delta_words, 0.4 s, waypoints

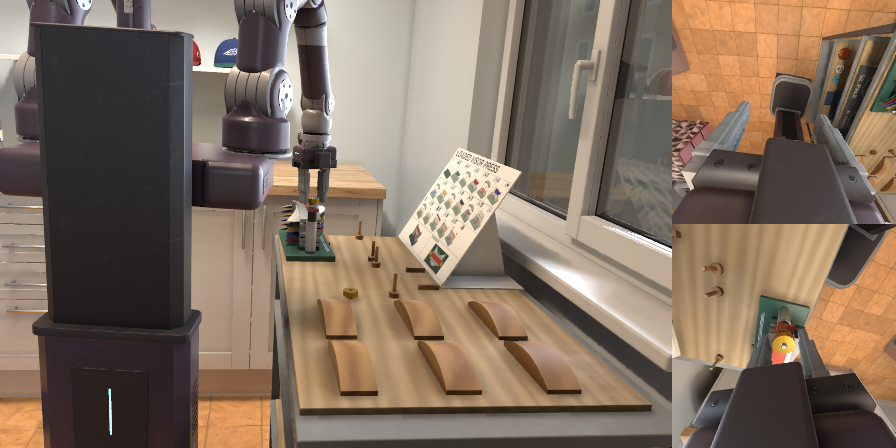R -37 289 1438, 1 100 0, -84 1 -55, 40. L -456 165 1487, 0 100 0, 100 0 -1, 94. Base. Camera 455, 1 24 97, 100 -6 0

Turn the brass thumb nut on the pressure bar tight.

R right 0 ccw 56 L right 0 B500500500
